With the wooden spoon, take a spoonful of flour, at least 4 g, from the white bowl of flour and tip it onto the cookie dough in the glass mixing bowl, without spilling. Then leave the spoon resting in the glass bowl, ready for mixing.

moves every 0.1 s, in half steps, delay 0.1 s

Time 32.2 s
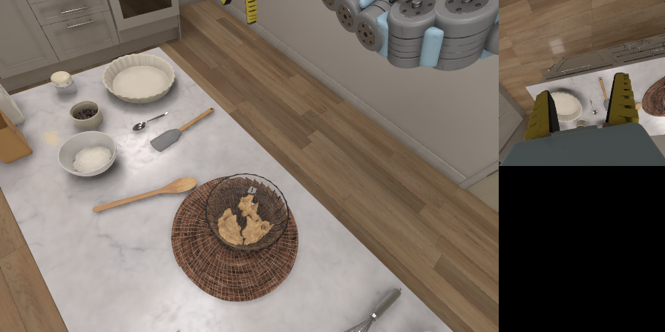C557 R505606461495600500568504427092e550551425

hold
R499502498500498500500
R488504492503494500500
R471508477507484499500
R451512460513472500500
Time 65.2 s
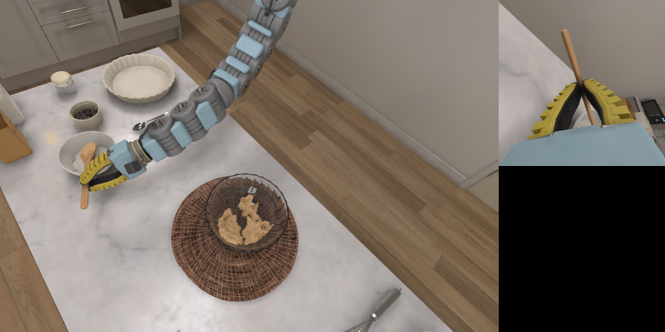C557 R421649325419531450456412518004e504624406

hold
hold
R502494499497500503500
R503486500493500504500
R504476502484500506500
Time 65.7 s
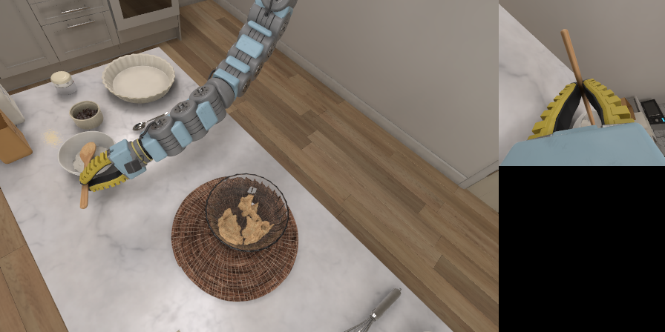C557 R421648325419529450457412520004e505625406

R505468503475502508500
R509460505469504507500
R509454508465504508500
R508454509464504506500
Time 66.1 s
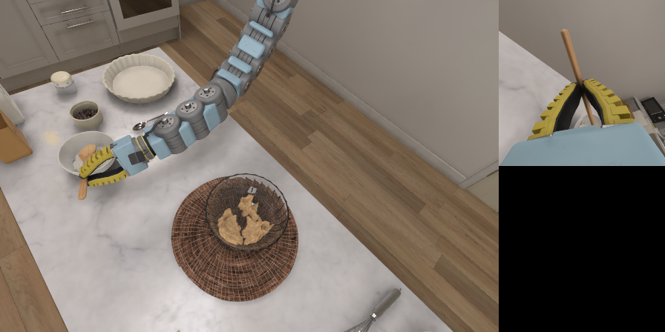C557 R423640326417515447461416537004e506627410

R506458508466504502500
R504462507468504495500
R501468507468502490500
R496476508469500487500
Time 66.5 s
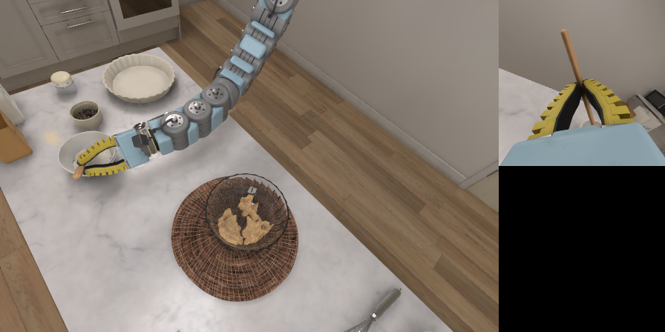C557 R424631328415502447460431561004e507628412

R494482508471500487500
R494494508478500489500
R494504508485500491500
R495514507
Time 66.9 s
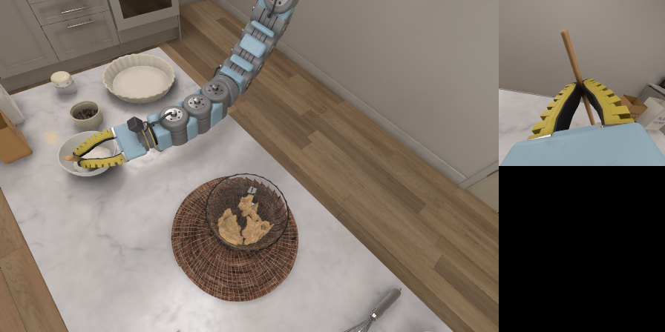C557 R423629329415500447455445571004e506628414

R498520504500500500500
R500524500505500503500
R503524495511500504500
R504524492515500506500
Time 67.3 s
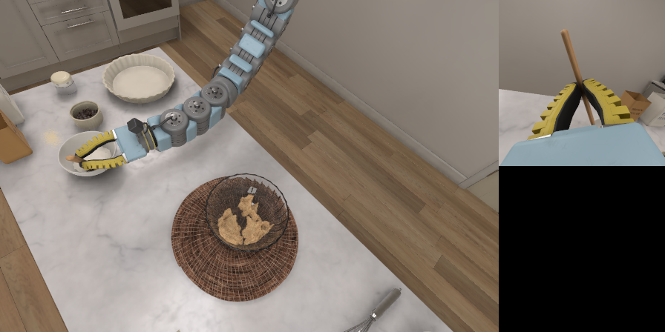C557 R423634330415501447456443569004e506629414

R505526493518500509500
R505528493519500510500
R505526493519500510500
R505524493519500510500
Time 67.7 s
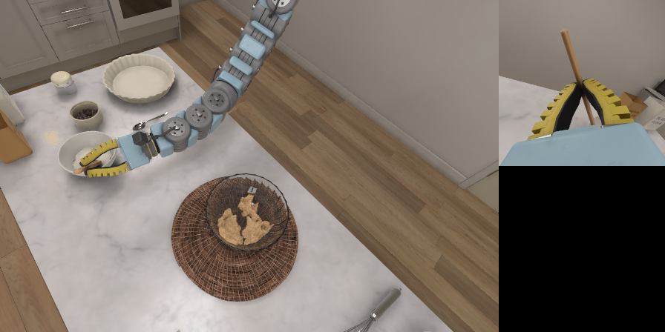C557 R424639328416501446460432562004e506629412

R502526496518502509500
R499524498518502509500
R500520500516500510500
R498522504515500509500
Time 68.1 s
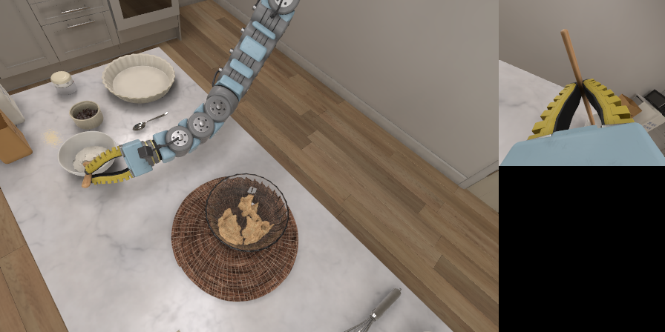C557 R424644328415502447466422552004e506629410

R497520503516500507500
R499516498516500507500
R500518500516500507500
R500518503518500509500
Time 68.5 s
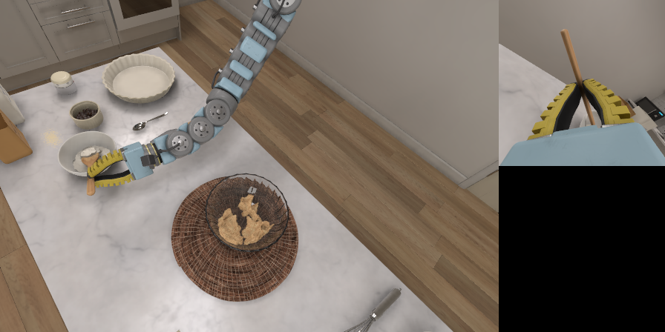C557 R424649328415503447472413541004e506629409

R498518504516500510500
R498516501516500510500
R500514500519502510500
R502516499519502510500
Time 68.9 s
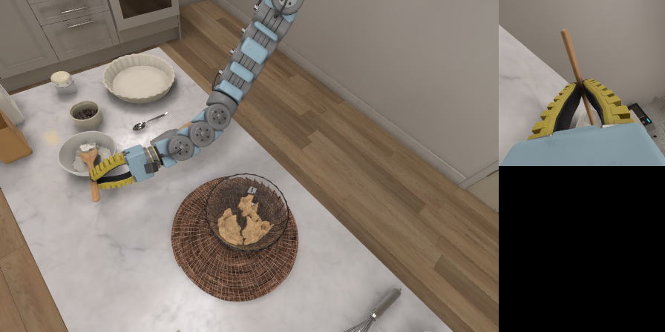C557 R423652329415502447478407531004e507629407

R500518500518500509500
R499514498518500509500
R500510497519500510500
R503508497519500510500
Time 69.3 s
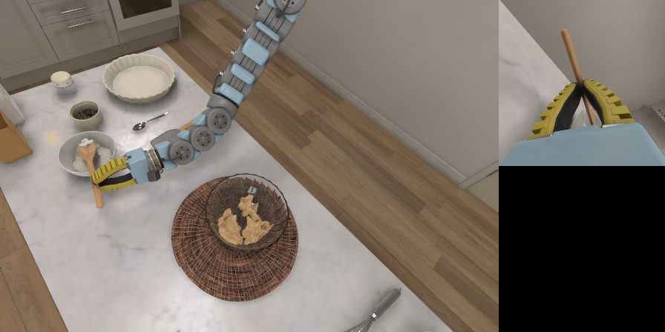C557 R424656328415503448487402516004e507628405

R502506496518500509500
R504500492515500509500
R504496492515500509500
R505496493515500509500
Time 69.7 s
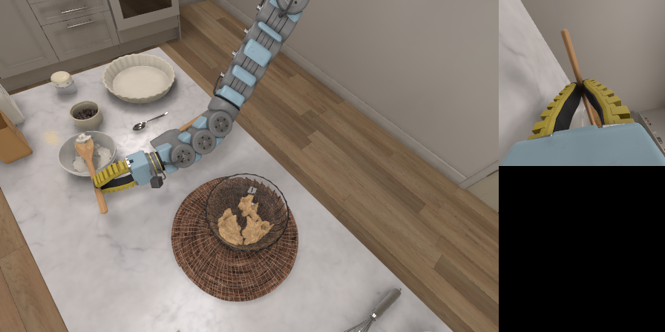C557 R424656327415503448493400505004e508627402

R503496495515500509500
R503496495514500507500
R502498496511502507500
R502498499507502505500
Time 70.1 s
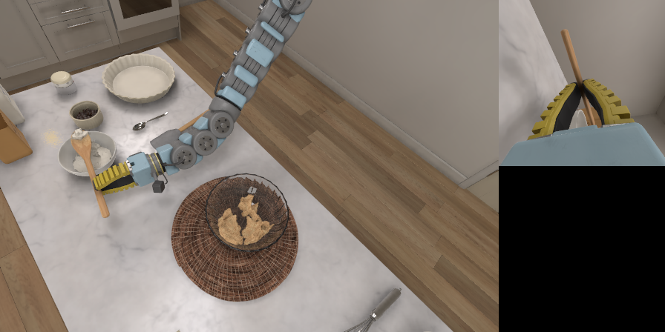C557 R425655326414503449500400494004e509625401

R502498499504500502500
hold
R497500500501500502500
hold
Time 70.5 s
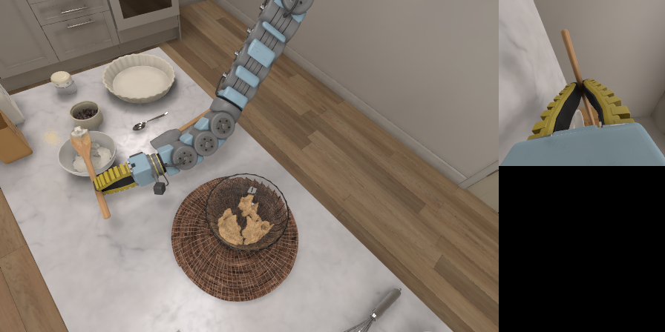C557 R425655326414504449501400492004e510625400

hold
hold
hold
hold
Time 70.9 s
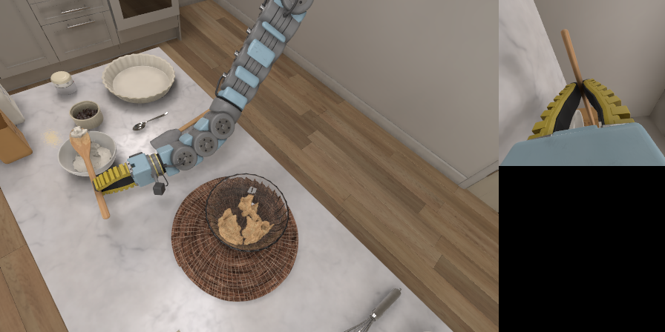C557 R425655326414503449501400492004e510625400

R504496499
R509492498502500499500
R515488496502498499500
R521484493502498499500e500510526
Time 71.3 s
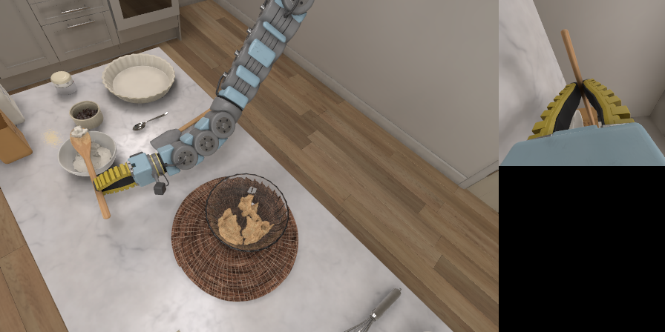C557 R426654326414504449500400491004e510625402

R531476490500498497500e500508531
R535470489500496497500
R542468488502494496500
R544464484502494496500
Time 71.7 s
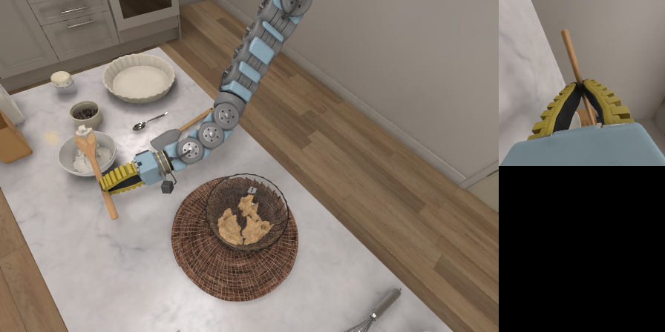C557 R435648323416508446497401489004e510627409

R548468486500494497500
R553470482499494498500
R558478483502494499500
R564484481502494499500
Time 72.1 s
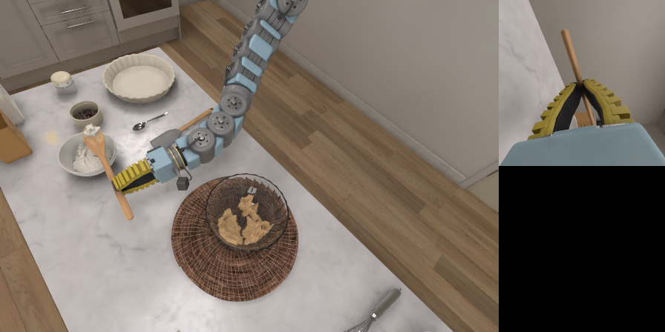C557 R445642320418511443495401489004e513627412

R568492482500492500500
R573492479498490501500
R576496479500490500500
R577498478500492500500
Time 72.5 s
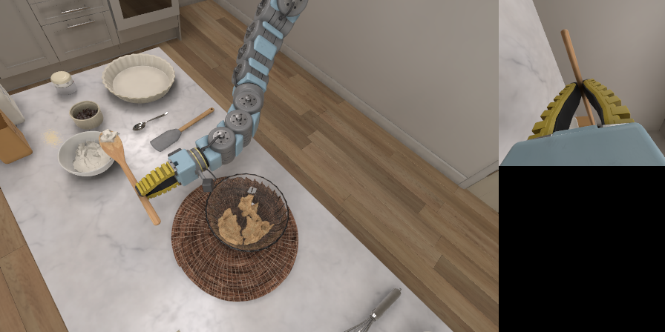C557 R463640315423512438495401488004e520628412

R579498479499492498500
R577496480500490500500
R576496479498490501500
R579498479498490501500
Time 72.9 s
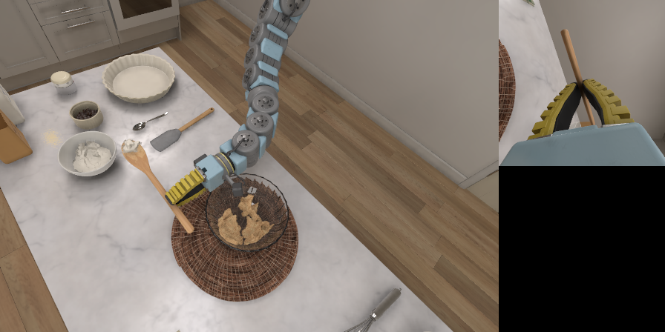C557 R478639312427512433496401488004e528630412

R579498479500490500500
R576498482500490500500
R574498480500490500500
R577500480500490500500
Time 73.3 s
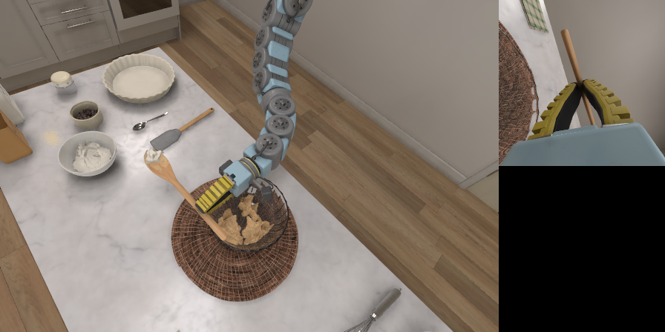C557 R496639307432511428496401488004e537630411

R577498480500490500500
R576498482500492500500
R576498482500492500500
R576498482499490498500
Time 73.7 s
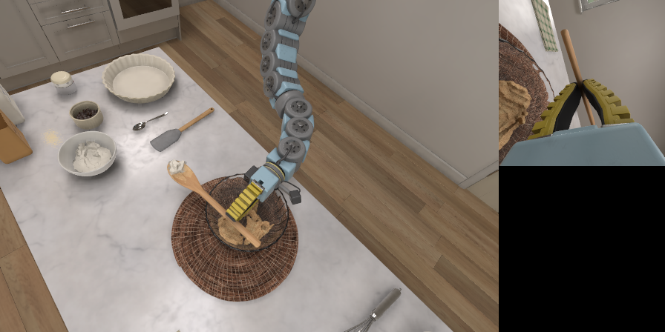C557 R513639303437511423497401488004e546630409

R574498483499490498500
R571500483499490498500
R571500483499492498500
R568500482502492499500
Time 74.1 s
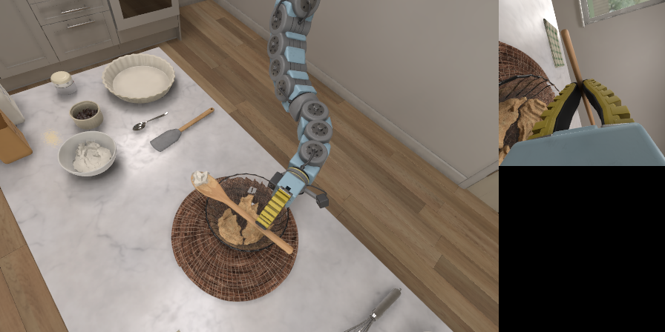C557 R531638299443511419497401489004e554629407

R568500482500492497500
R566500482499492498500
R567500484499492498500
R566500482499492496500
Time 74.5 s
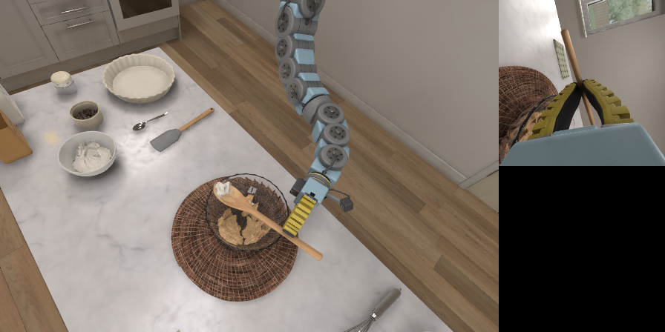C557 R546638295448511415496401489004e563628405

R566502482499492496500
R563500482499494498500
R558500486499494498500
R554498487499494496500
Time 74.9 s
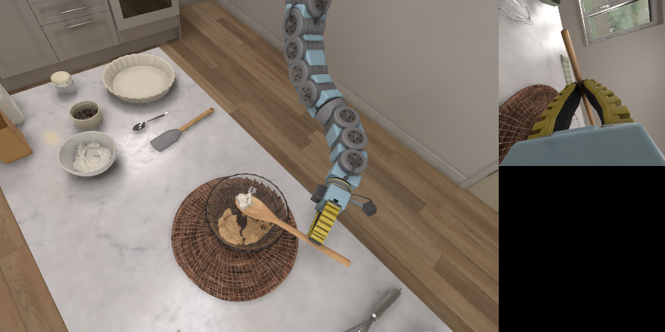C557 R559639292452511413495401490004e571625402

R544502490500494497500
R534502490500496500500
R523502494500498500500
R515498496
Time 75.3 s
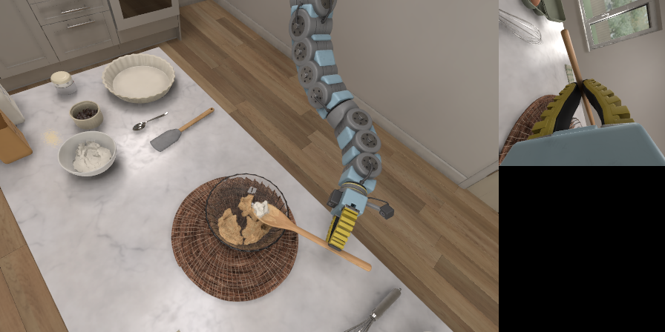C557 R568639290455511411493401491004e576624400

R506498498
hold
hold
hold
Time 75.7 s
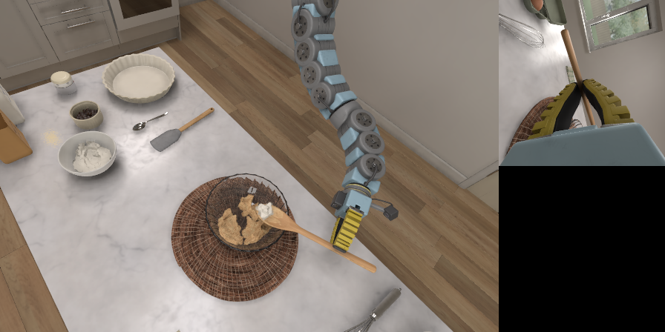C557 R569639289455511411493401491004e577623400

hold
R502500499497500497500
R502500499495500494500
R500498500493500488500
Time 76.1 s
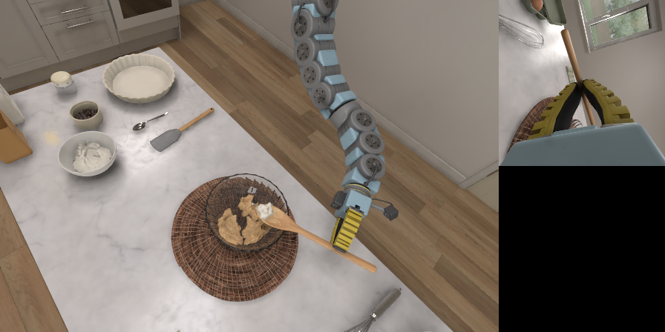C557 R569639289456511411491401493004e577623400

R498498501489500483500
R497500500486500480500
R496502501487500477500
R494500502485500476500
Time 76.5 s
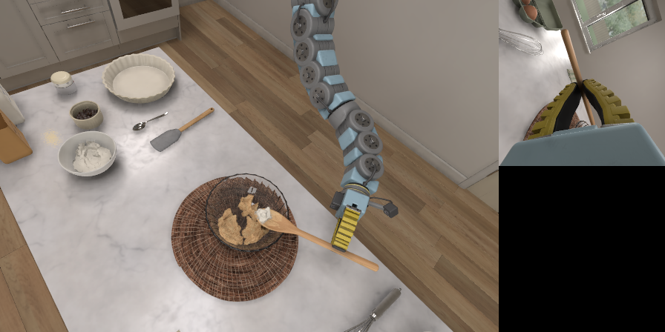C557 R569639289457509410478402501004e575624400

R491498505485500476500
R489492506484500477500
R488488507484500477500
R486486509485502476500
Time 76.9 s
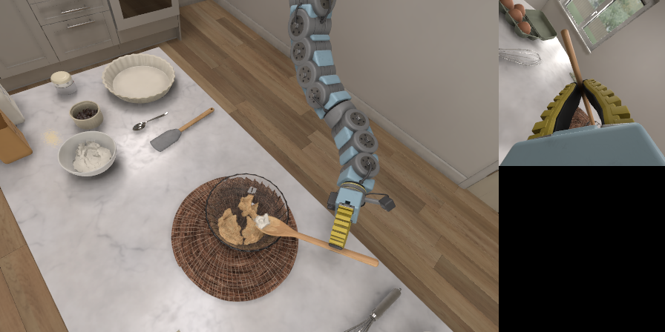C557 R567637290458507409460409512004e572626402

R484482508487502477500
R482478510485500479500
R479476509484500477500
R476476512485502476500
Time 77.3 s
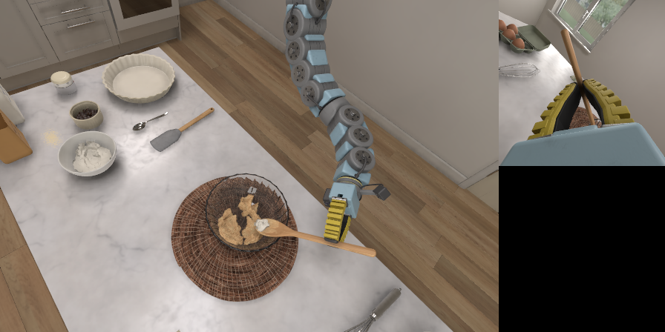C557 R562633293459504409442422522004e568627405

R475472513485502476500
R470472514485502476500
R467472517487502477500
R467470517485502476500
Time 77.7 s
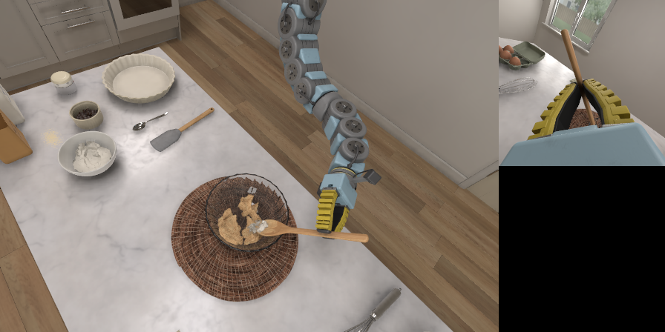C557 R556626296458503409429437530004e563628409

R467472517485502476500
R467478517486500480500
R471482516489500483500
R479490509493502488500e496502511
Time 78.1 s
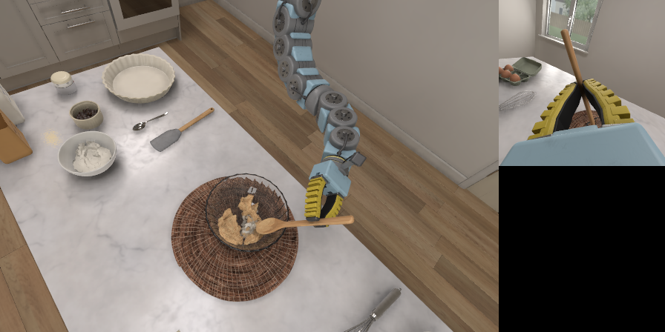C557 R550622299458502409420451536004e558629413

R488492505494502492500
hold
hold
hold
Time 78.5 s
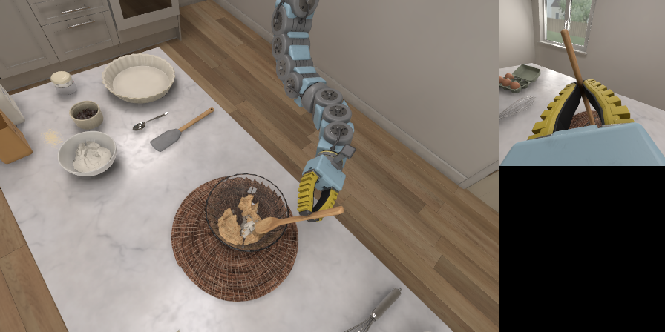C557 R547620300458501409418456538004e559629413

hold
hold
R500494500503500503500
R500488497504500507500
R498482494507502515500
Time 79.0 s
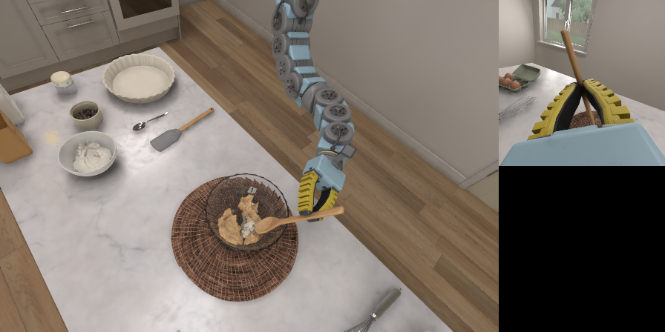C557 R548620300458501409419454537004e559628413

R495476494511504520500
R482474500512504521500
R463480505511506520500
R438490512510508515500
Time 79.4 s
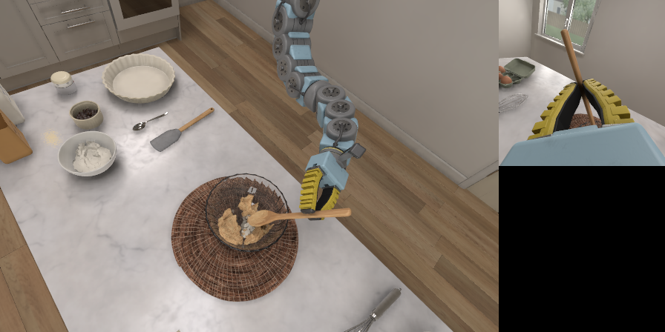C557 R545614300455502411428441535004e557626411

R422494518506510511500
R409498525504512507500
R405502526501512504500
R401504527501512504500
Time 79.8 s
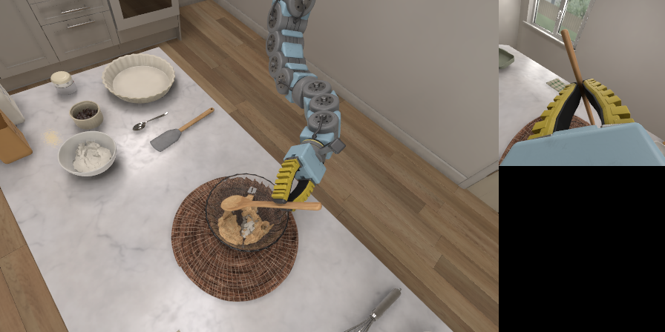C557 R524613305448502415435434538004e547627414

R401504527503512503500
R402502529503510503500
R401500527501510502500
R399500529501512502500
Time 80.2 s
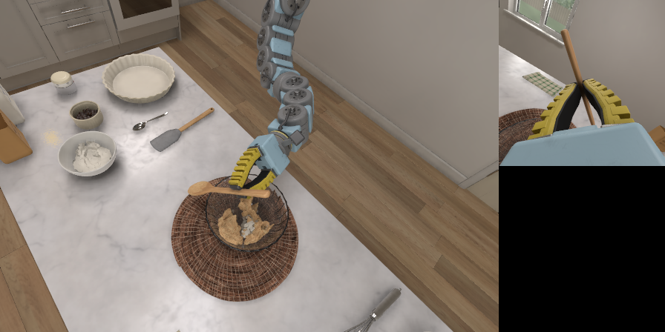C557 R502614311441502419440432542004e534627418

R402502529500512503500
R400504530498512501500
R400504530499512498500
R400504530499512498500
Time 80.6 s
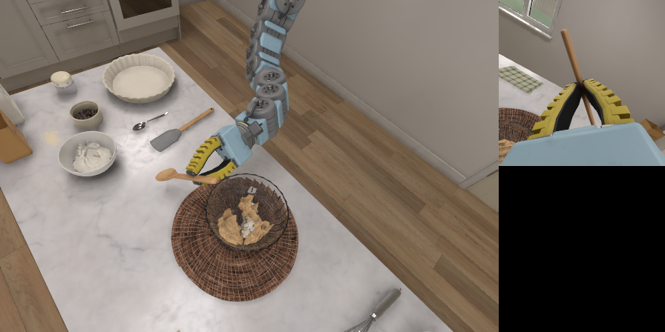C557 R479615317434502425444432547004e523627422

R400504530499512498500
R400504530499512498500
R400504533499512498500
R400508536499510498500
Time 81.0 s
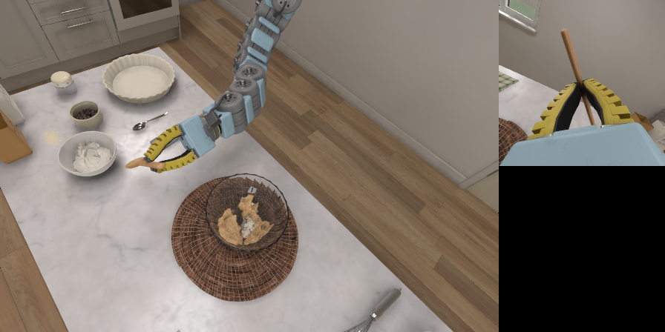C557 R457616324428502431448433553004e513626424

R403508533497508497500
R413508530497508497500
R428506529497506497500
R450506521497504497500
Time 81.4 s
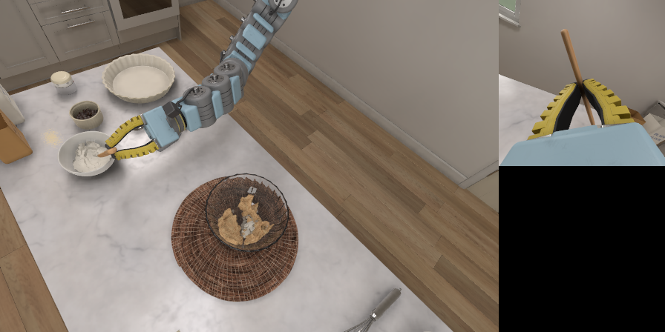C557 R440617330424502435450435557004e504625427

R469506513
R487504506
hold
hold
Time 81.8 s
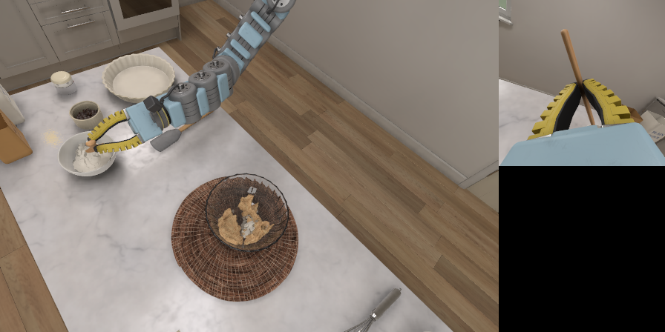C557 R433618332423502436450436558004e502625427

hold
R498502501497500500500
R497508505496500498500
R492514512493500495500
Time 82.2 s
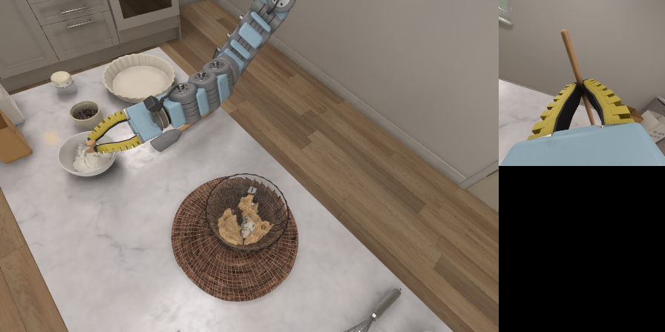C557 R433619333423502436449438559004e503626428

R487520516490500490500
R486526517487500490500
R488530517488498492500
R490530516492498494500
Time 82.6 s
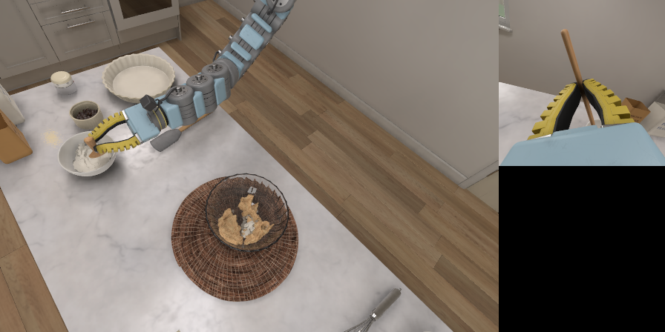C557 R430625336424501435445447564004e504629430

R490528513495500494500
R495526507499500498500
R498526504503500503500
R500526500507500505500
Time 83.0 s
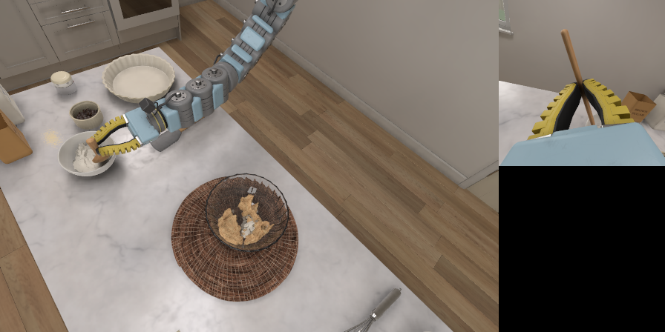C557 R429631338424501435445447565004e506632431

R503524495512500508500
R508522491516500510500
R510524490516500510500
R508526491517500512500
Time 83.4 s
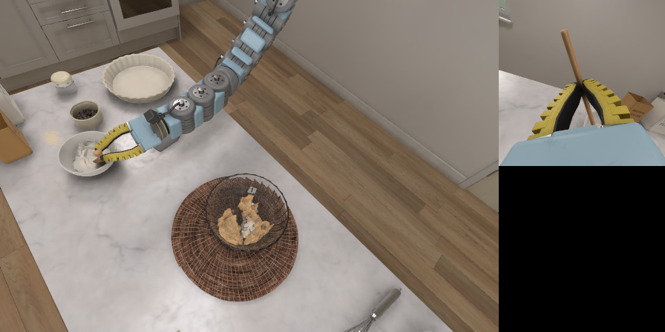C557 R431636337424502435448438559004e506632429

R508526491519500513500
R506526492517500512500
R506524492516500513500
R505524493516500513500
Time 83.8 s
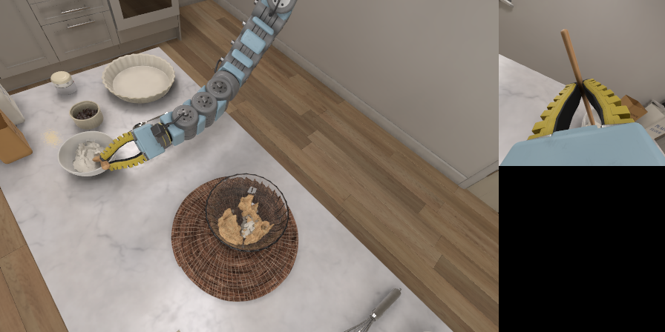C557 R432641335424502435456426550004e506633428

R503526495517500512500
R499524496517502512500
R499522496517502512500
R497522497517500512500
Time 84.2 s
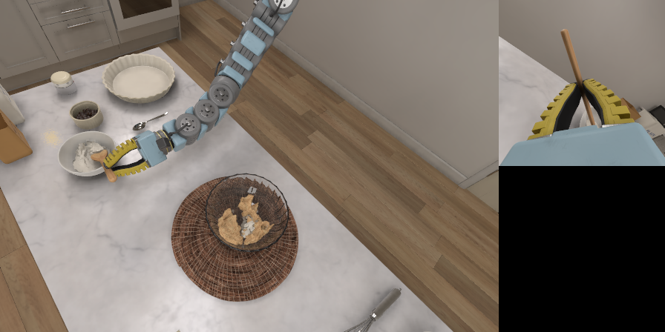C557 R432647334423503436463416540004e506633426

R494522499517500512500
R494520499516500513500
R495516497515500511500
R495516497516500510500
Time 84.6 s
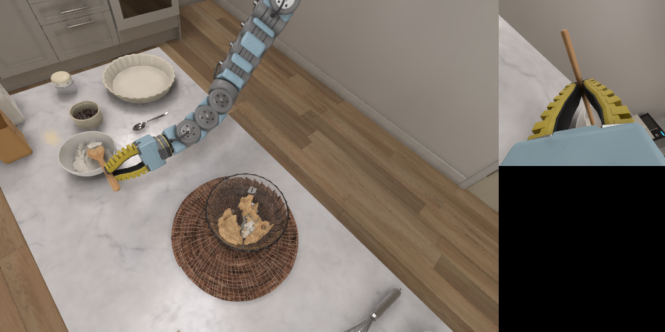C557 R431651334423504436473408528004e505633424

R495518497517500512500
R496518498517500512500
R496514498516500513500
R495516497516498513500
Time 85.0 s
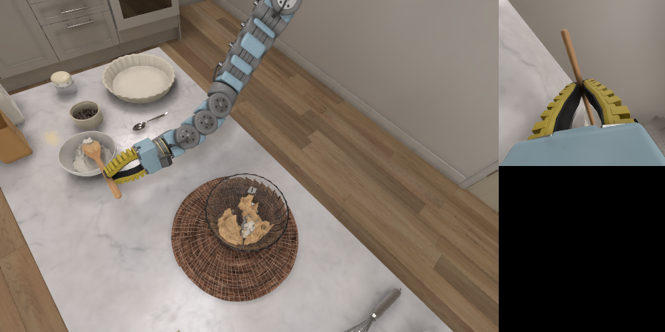C557 R430654333423504437481403518004e505633422

R496516495517498512500
R499510496516498510500
R502506496515498511500
R503502495515498511500
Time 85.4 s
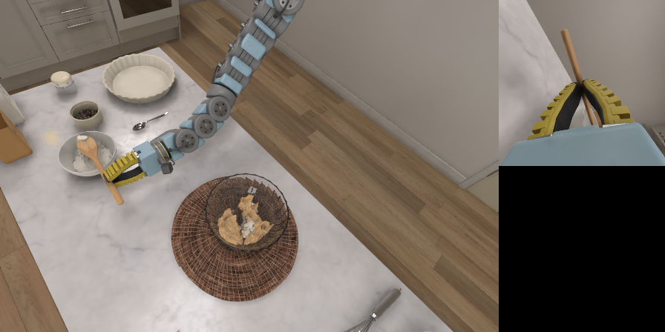C557 R430657332424504435491401504004e505632420

R505500493515498511500
R506498495513496510500
R507496496512496508500
R506494498510496510500
